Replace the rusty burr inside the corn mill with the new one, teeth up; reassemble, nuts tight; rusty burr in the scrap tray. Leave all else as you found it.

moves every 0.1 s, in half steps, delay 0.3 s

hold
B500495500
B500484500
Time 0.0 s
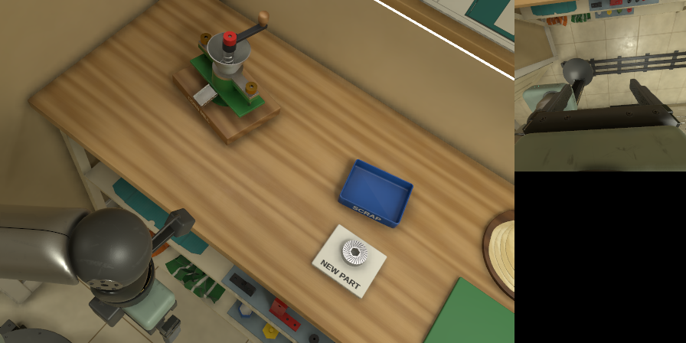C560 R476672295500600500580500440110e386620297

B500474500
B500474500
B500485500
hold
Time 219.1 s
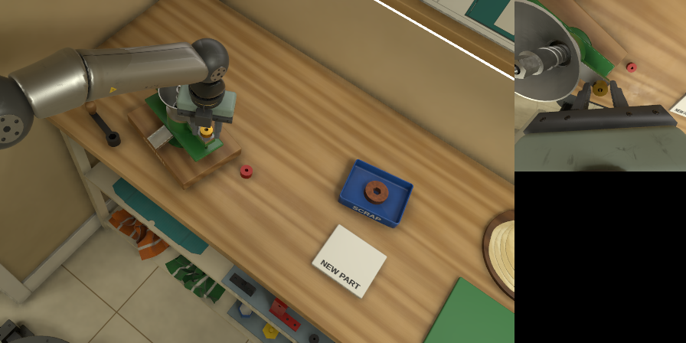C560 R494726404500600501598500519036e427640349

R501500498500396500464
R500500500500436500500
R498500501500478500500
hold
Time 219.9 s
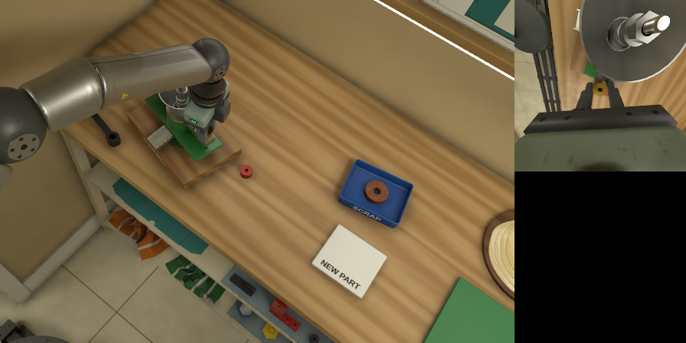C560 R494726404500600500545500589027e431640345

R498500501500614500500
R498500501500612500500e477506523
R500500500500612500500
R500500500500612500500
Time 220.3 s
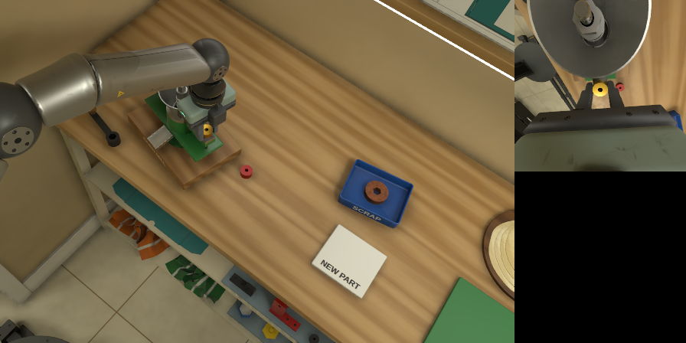C560 R494726404500600500590500543027e428640349

R500500500500612500500
R500500500500612500500
R500500500500614500500
R500500500500612500500e482514524
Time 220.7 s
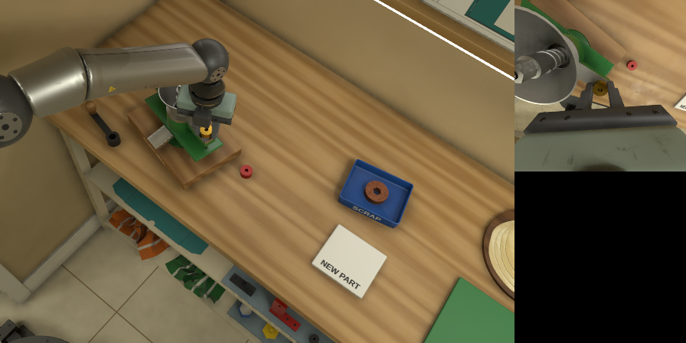C560 R494727404500600500587500451027e424642353

R500500500500612500500
R500500500500612500500
R500500500500612500500
R500500500500612500500
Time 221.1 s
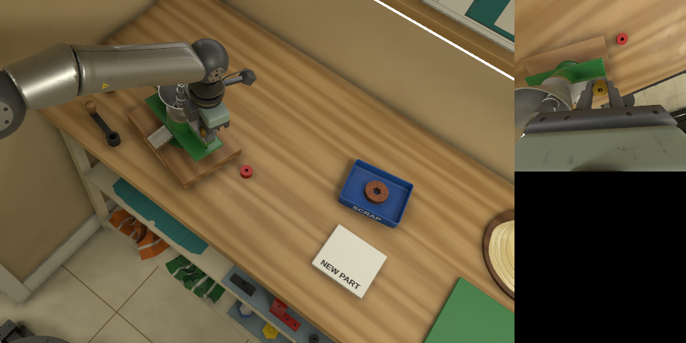C560 R494727404500600500520500402027e420644357

R500500500500612500500
R500500500500612500500e485520521
R500500500500614500500
R500500500500614500500
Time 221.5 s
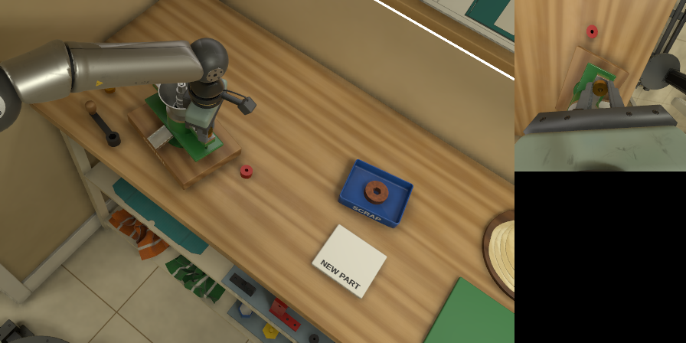C560 R494727404500600500448500415027e417647361

R500500500500612500500
R500500500500612500500
R500500500500604500500
R500500500500564500500
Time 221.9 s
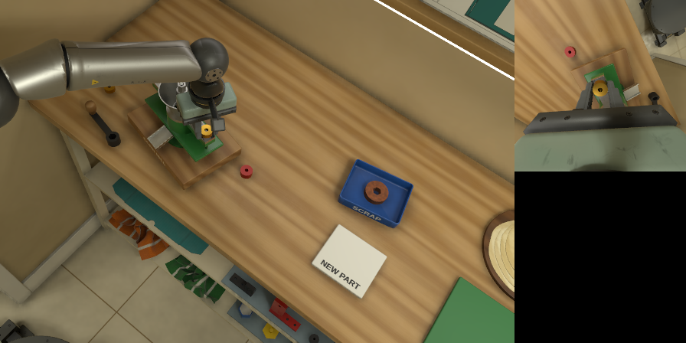C560 R494727404500600500400500494027e414651364

R500500500500522500500
hold
hold
R500500500500500500510
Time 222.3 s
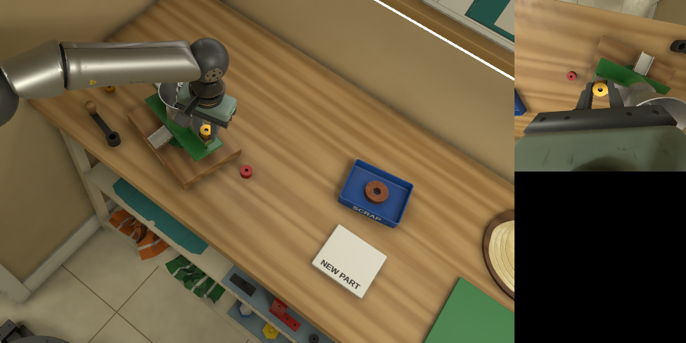C560 R494727404500600500410500543027e413653366

R500500500500500500509
R500500500500492500500
R500500500500454500500e501498498
R499500498500412500500
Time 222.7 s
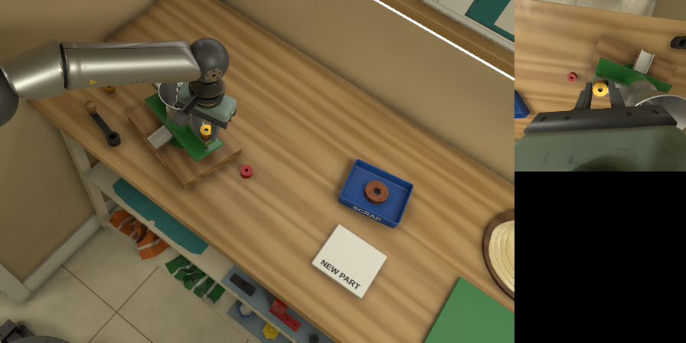C560 R494727404500600500410500543036e413653366

R499500498500392500500
R500498500500388500500
R500500500500390500500e509486489
R500500500500390500500
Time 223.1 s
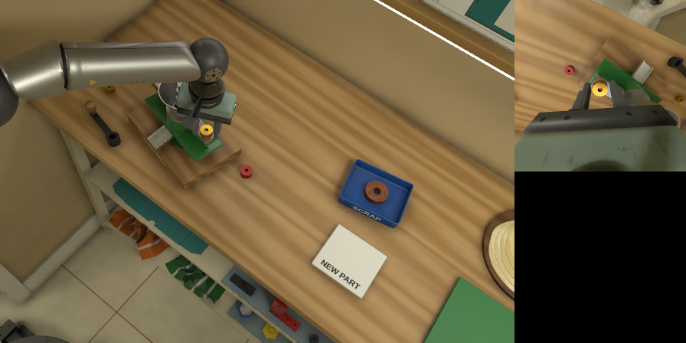C560 R494727403500600500401500489036e414650364

R500500500500388500500
R500500500500388500500
R500500500500390500500
R500500500500390500500
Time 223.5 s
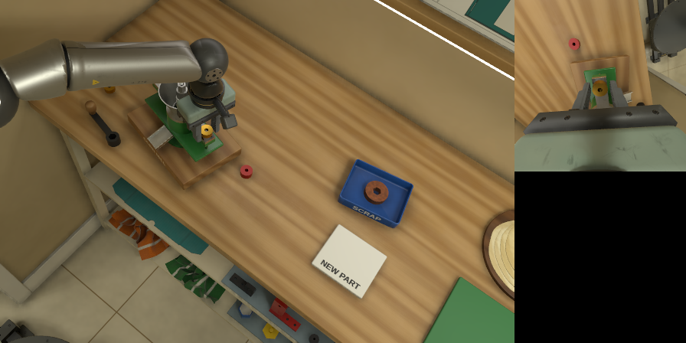C560 R494727404501600500434500425036e417647361

R500498500500390500500e513490486
R500500500498390501500
R500500500500388500500
R500500500500388500500
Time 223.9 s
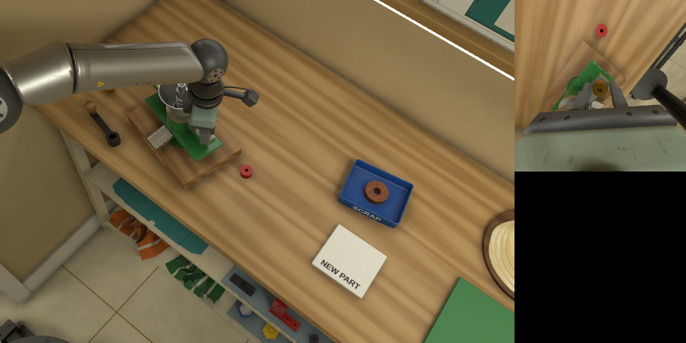C560 R494727404500600500513500401036e420644357

R500498500500390500500
R501500502500390500500
R500500500500390500500
R500500500500390500500e513494486
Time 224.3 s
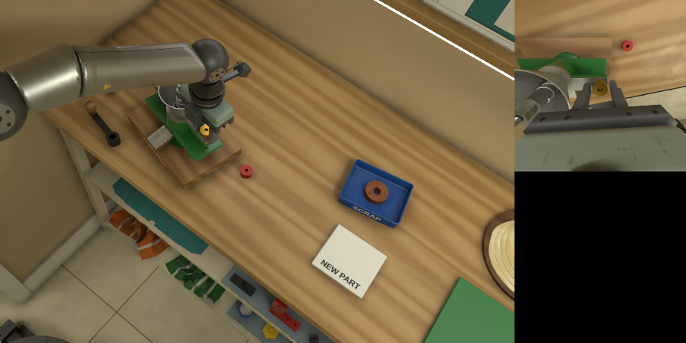C560 R494727404500600500583500444036e424642353

R500500500500390500500
R500500500500390500500
R499500498500390500500
R500500500500390500500
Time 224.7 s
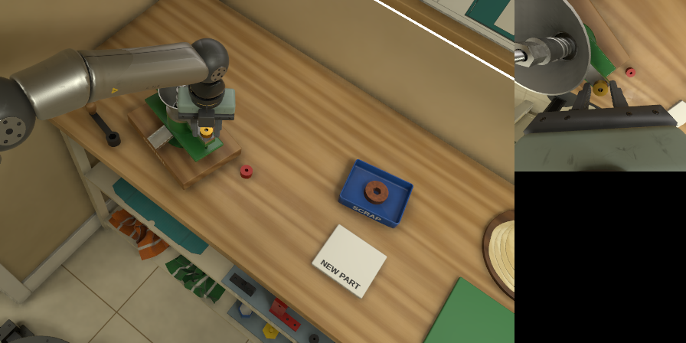C560 R494727404500600500597500525036e427640349

R500500500500390500500
R500500500500388500500
R500500500500388500500e513500486
R500500500500398500464
